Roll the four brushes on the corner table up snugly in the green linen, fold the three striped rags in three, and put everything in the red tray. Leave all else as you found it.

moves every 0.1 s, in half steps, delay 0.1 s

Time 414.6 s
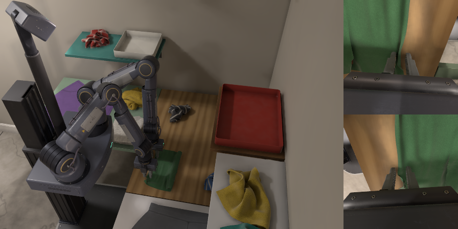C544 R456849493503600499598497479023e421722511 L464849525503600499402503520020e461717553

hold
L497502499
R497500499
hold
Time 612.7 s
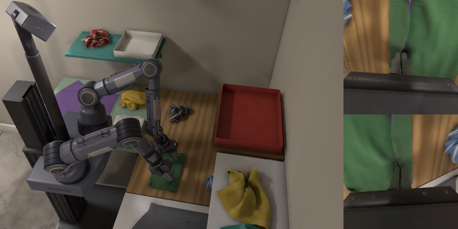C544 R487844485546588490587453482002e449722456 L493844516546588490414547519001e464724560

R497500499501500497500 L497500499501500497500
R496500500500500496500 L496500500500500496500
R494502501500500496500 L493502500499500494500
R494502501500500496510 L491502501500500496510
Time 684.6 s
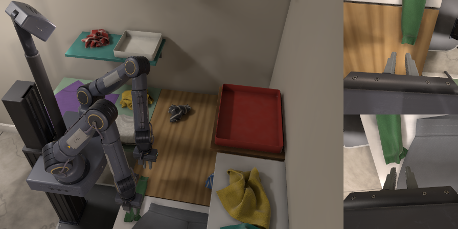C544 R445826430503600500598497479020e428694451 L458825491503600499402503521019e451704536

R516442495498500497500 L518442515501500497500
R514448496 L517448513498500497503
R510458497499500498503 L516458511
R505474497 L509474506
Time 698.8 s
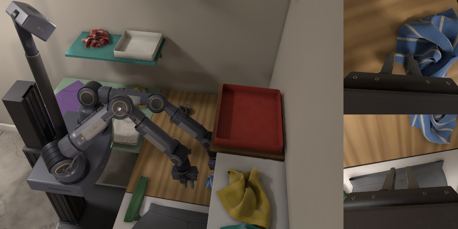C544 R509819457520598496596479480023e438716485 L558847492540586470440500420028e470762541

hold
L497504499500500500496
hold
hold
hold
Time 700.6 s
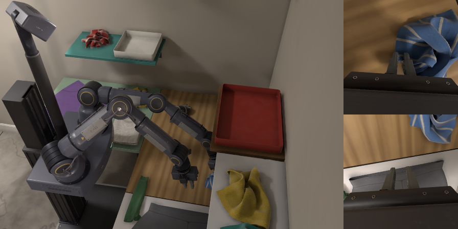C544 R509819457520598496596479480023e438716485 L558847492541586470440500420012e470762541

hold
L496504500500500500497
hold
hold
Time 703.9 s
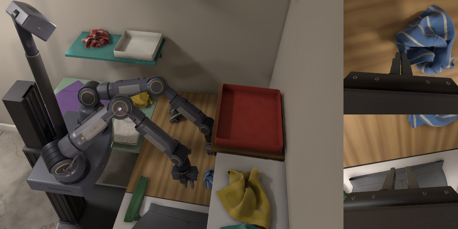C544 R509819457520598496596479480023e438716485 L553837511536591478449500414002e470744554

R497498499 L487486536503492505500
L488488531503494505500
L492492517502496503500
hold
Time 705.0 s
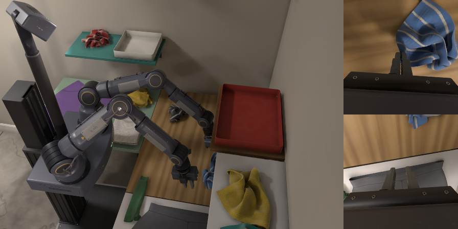C544 R509819458520598496596479480023e438716485 L550834519534593483454500411002e469739557

R520492525507498489500
R534488540509498480500
R547482554512498474500
R555474567514498468500e494496506
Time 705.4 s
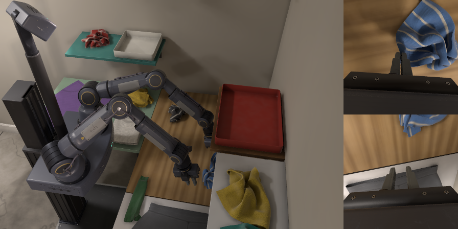C544 R514818462528596500594472480023e438715485 L550834519534593483454500411002e469739557

R563464574517502462500e492496510
R566458574517508459500e491494505
R566452570518516456500e496492498
R562456563519524458500
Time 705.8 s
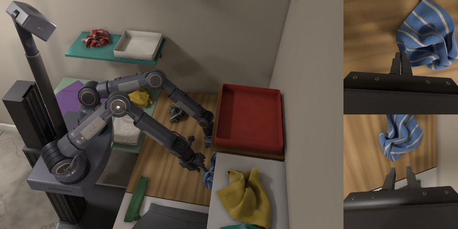C544 R527811478552585509583452474023e436713486 L550834519534593483454500411002e469739557

R550472544520532467500
R543490525523544477500e522514470
R528514504528552488500e531524462
R517534490531558497500e539532448
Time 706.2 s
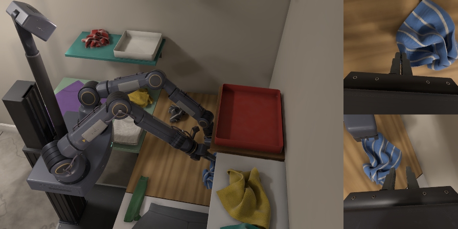C544 R539805488573568505560439448023e437713482 L550834519534593483454500411002e469739557

R506544475531558505500e541538440
R494550466532558511500e541540436
R483552464533560515500e537542431
R475546463531558521500e533544431
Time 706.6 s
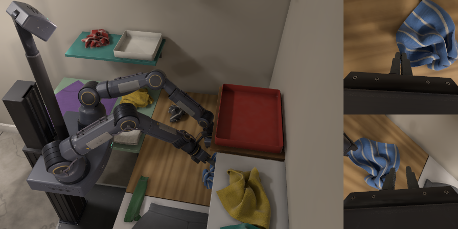C544 R541815484570571489531457415023e445720470 L550834519534593483454500411002e469739557

R466542467530556526500e526544431
R462536472528552527500e521542434
R459528478528548527500e515538437
R458522481527544528500e513540441
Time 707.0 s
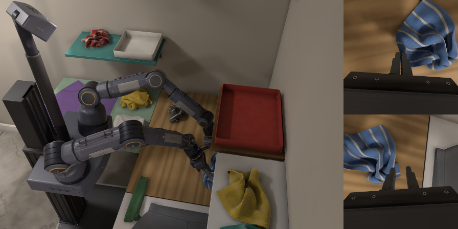C544 R535824477550585481498480402023e451728456 L550834519534593483454500411002e469739558

R461514486526536527500e508534448
R466508490522530524500e506530459
R468502494520524521500e506528464
R475500497515518517500e502522473
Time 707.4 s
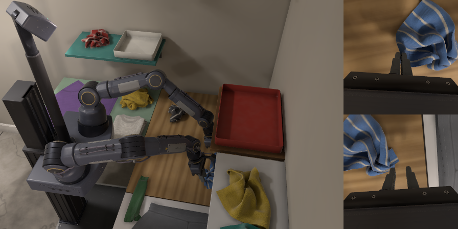C544 R527828474527595487472495404023e452734445 L550834519534593483454500411002e469739557

R482500497510512513500e501518483
R487500498507508508500
hold
hold
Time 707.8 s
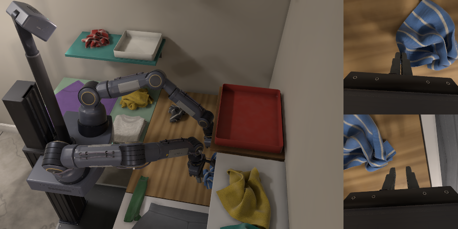C544 R523828474516598493463500407023e453737440 L550834519534593483454500411002e469739557

hold
R490492492500488496500 L488482500500498500500
R483486484499478491500 L478466499499494498500
R478482478498472489500 L471454499501494497500
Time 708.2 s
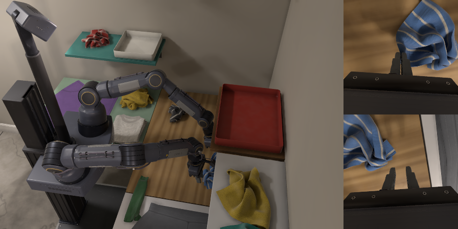C544 R522828473517598494465500406023e452735439 L550833519534593483455500411002e469737558

R476482480499472491503 L468454498500496500500
R474482476499472491500 L467450499500494500500
R473480474499472491504 L464446498499494498500
R470480474499474491500 L461444498499494498500
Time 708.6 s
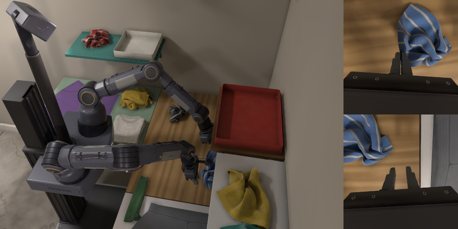C544 R518824469525597498486501401023e448728430 L544823519535592484459500409002e465725558

R470478474499472491500 L462442499
R471478475499472491500e469478453 L462442499500496500500
R471478475499474491503e470482455 L462444499500494500500
R470480478499474491500 L463442497499494498500
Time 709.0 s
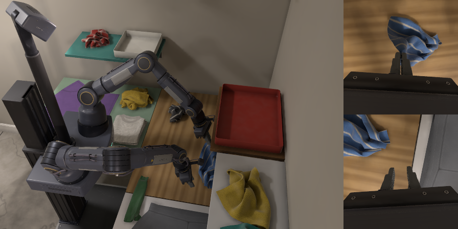C544 R512820463532595503506501400027e441721421 L536811519537592485462500407002e458712559

R472480482501474490500 L463444497499494498500
R475482482504472488500 L464448498499494498500
R474480481508472486503 L465448496501494497500
R472480482510472485500 L464446494500494496500
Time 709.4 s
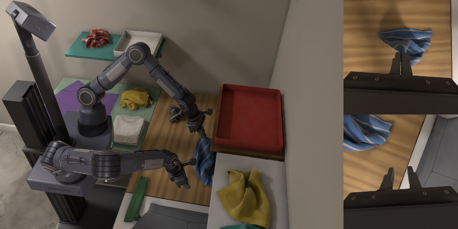C544 R506816459538592511526501403030e434717412 L528800518539591486467500406002e450701559

R471478483510472485500 L462444495
R472480484511472487500 L462446495498496497500
R472480484511470487503 L462446495498494497500
R472480484511470487500 L463446492500494496500
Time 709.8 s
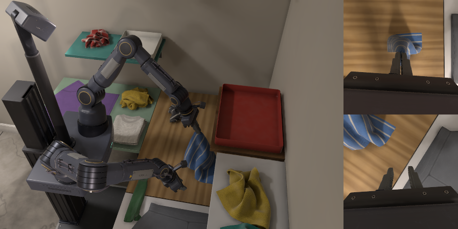C544 R501812455544586525545503411033e424716401 L521788517542590487470500405002e440692559

R473480486510472485500 L464446491500494496500
R474482488511472484500 L465446493500494496500e460476510
R475482489511472484503 L465448493498494497500e462480514
R477484493510470485500 L466450495498494497500
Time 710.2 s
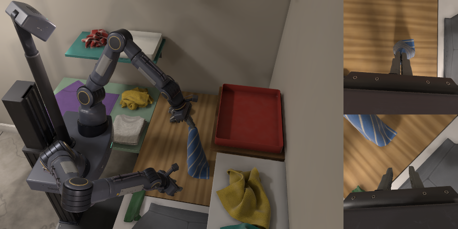C544 R495808452545579541563504423036e413724387 L513777515546588488474500403002e431685560

R478484495510470485500 L468452494
R482488497510472485500 L471456494501496497500
R483490499511472487500 L474456495500494496500
R485490502510474489500 L476458496498496497500
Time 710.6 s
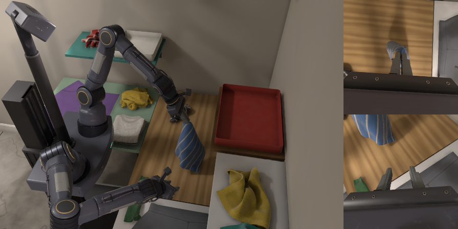C544 R491805450543570556578501438039e403740376 L507767514548587489477500403002e422681562

R486490504511478491500 L478460495498498497500
R487492506510478494500 L480462494500500496500
R489494505511478495500 L481460495500500496500
R489494505511480495500 L481462495
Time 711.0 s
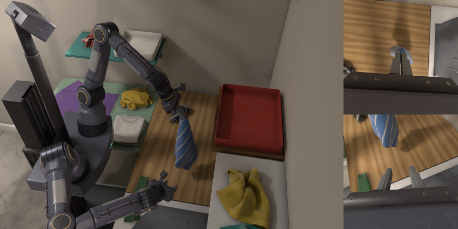C544 R488803450537563569588500453039e399754373 L502759512551585489479500402002e416679564

R489494505510480497500e501548502 L482464494498500497500
R490494503510480497500 L484468496
R490496503510480497500 L486470497500500496500
R490496503511480495500 L486472497500500496500
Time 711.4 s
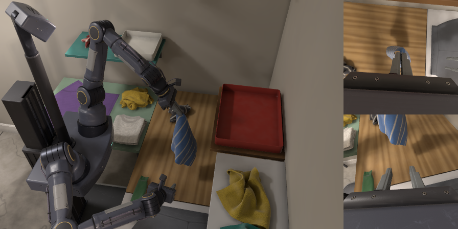C544 R486802451527556578594501467039e399764373 L499751511553584489479500402002e411678566

R493496504510480497500 L486474497500500496500
R495496503505488497500
L496496500
hold
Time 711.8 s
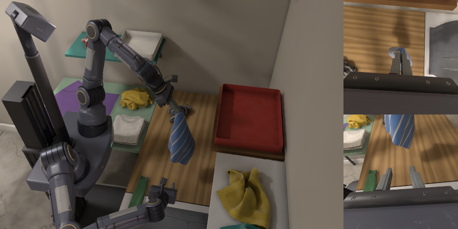C544 R485801451518550585598500479039e401770374 L497746510555583489479500402002e409677568

hold
hold
L499498503
R499500503
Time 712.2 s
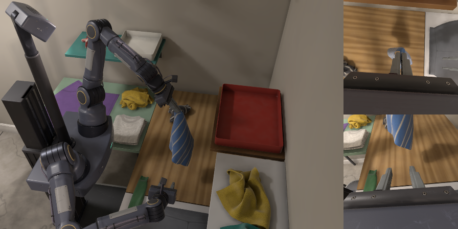C544 R485801451518550585598500479039e401770374 L497747510555583489479500402002e409677568

hold
R499498503
R499498503
hold
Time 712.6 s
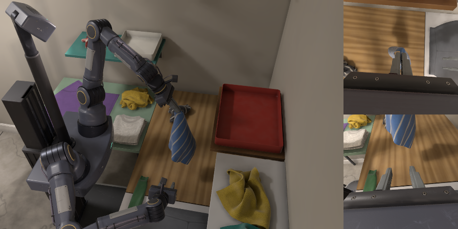C544 R485802451518550585598500479039e401770375 L497746510555583489479500402002e409677568

hold
hold
hold
hold
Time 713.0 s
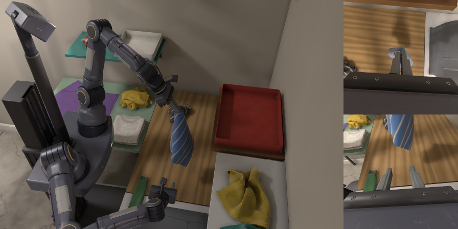C544 R485802451518550585598500479039e401770375 L497746510555583489479500402002e409677568

hold
hold
hold
hold
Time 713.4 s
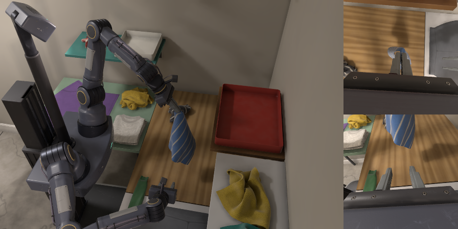C544 R485802451518550585598500479039e401770375 L497746510555583489479500402002e409677568

hold
hold
hold
hold
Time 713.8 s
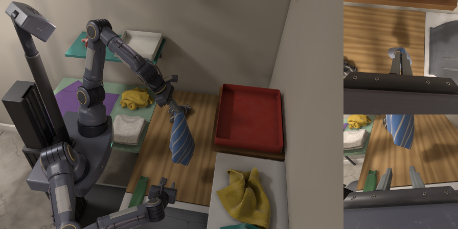C544 R485802451518550585598500479039e401770375 L497746510555583489479500402002e409677568

hold
hold
hold
hold
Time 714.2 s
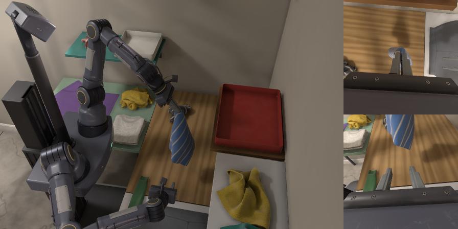C544 R485802451518550585598500479039e401770375 L497746510555583489479500402002e409677568

hold
hold
hold
hold
